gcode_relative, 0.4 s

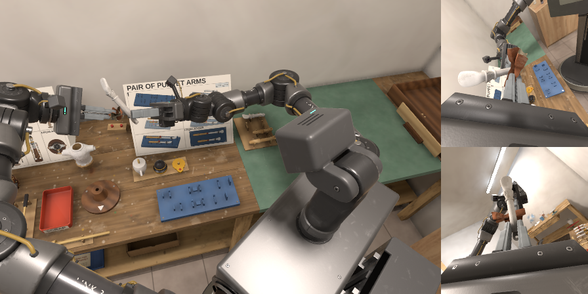R 567 26 457, 24 90 35, 82 0 -57, 14. L 587 79 480, -37 -80 -46, -41 59 -69, 2. Base. Camera 49 292 1047, 38 -47 -80, -73 -68 5

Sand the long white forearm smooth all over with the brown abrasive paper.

T1 G91 G1 X-82.3 Y-4.9 Z0.4 A4.2 B-4.2 C18.5 S0.0
T2 G91 G1 X-65.1 Y-0.9 Z9.3 A-16.7 B-19.2 C-16.6 S0.0
